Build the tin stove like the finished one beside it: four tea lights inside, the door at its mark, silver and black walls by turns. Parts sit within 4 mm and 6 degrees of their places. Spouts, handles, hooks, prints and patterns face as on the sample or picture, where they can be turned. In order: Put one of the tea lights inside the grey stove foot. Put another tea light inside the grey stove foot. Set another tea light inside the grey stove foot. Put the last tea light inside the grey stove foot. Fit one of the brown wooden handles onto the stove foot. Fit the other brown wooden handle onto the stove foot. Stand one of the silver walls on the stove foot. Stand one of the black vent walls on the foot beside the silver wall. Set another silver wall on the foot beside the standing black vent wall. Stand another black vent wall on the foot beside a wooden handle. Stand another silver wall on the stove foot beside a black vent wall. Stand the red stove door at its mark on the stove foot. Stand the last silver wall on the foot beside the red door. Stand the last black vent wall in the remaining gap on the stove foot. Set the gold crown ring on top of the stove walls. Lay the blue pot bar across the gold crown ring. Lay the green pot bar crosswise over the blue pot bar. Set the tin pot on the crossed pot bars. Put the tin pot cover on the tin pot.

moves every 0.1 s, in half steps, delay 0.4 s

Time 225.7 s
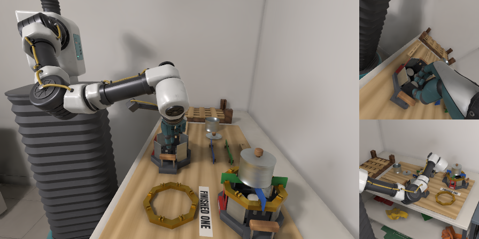C520 R492569384499599511502489599017t515531624i524563625m506563625r490540566l479539560e418528369

R521496459496540502500
R522496461494540501500
R520496460494540501500
R520496460494540501500
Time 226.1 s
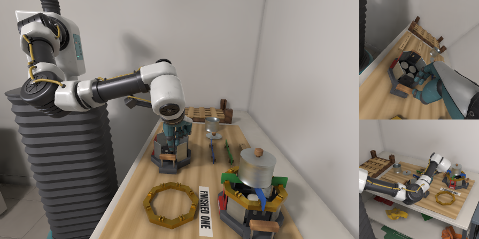C520 R496568377500600509525491597017t515531624i524563625m506563625r490540566l479539560e416525366

R521496459496540502500
R521496459496540502500
R520496460497540500500
R521498463494540501500
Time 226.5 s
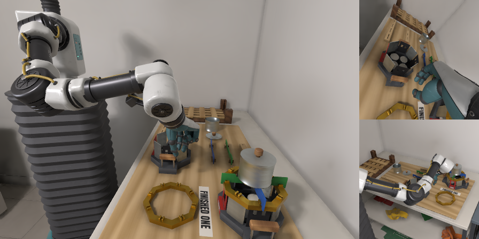C520 R501568368501600506550494587017t515531624i524563625m506563625r490540566l479539560e414523363

R518500466494540501500
R517508468494538501500
R516520469496532502500
R512542474497522500500
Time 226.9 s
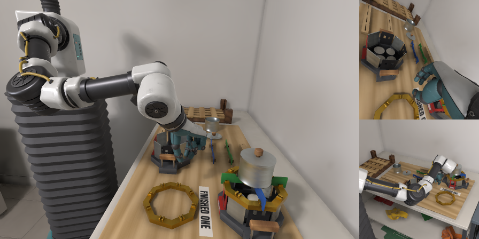C520 R505568360501600504571497570017t515531624i524563625m506563625r490540566l479539560e413522362

R508566486498512499500
R502574497
R499564502
R498540503
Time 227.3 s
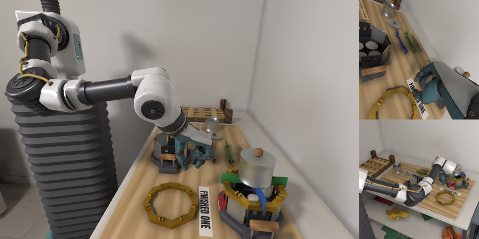C520 R509570353500600501587500550017t515531624i524563625m506563625r490540566l479539560e413523363

hold
hold
hold
hold
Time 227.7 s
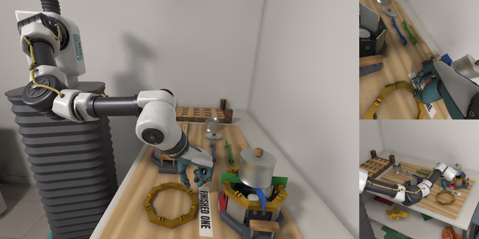C520 R510584351500600500589500545017t515531624i524563625m506563625r490540566l479539560e416528368

R494506501t500493500i500506500m500507500
R492516501i500507500
R492524501t500494500
R494520501
R498510503
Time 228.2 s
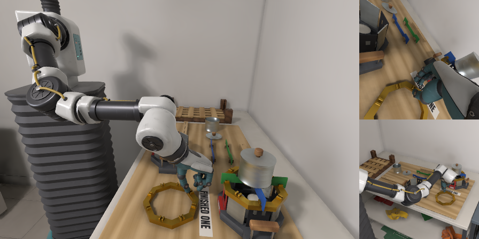C520 R510586351500600500589500546017t515531624i524563625m506563625r490540566l479539560e417529369

hold
hold
hold
R496496502t500505500i500496500m500495500
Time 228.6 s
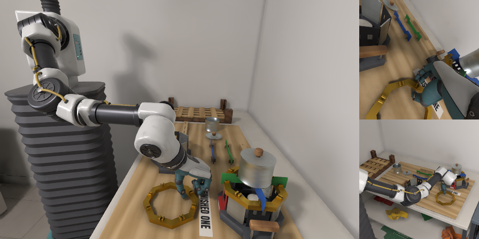C520 R510591350500600500589500546031t515524624i524570625m506570625r490540566l479539560e417530370

hold
Ri500496500m500495500
Rt500504500i500496500m500495500
Ri500496500m500495500
Rt500504500i500496500m500495500
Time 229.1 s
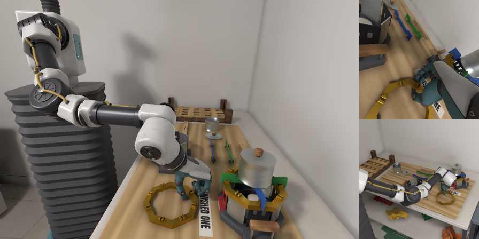C520 R510591350500600500589500546030t515524624i524569625m506569625r490540566l479539560e417531370

Rt500504500i500496500m500494500
Rt500504500i500496500m500494499
Rt500504500i500496500m500499499
Rt500499500i500495500
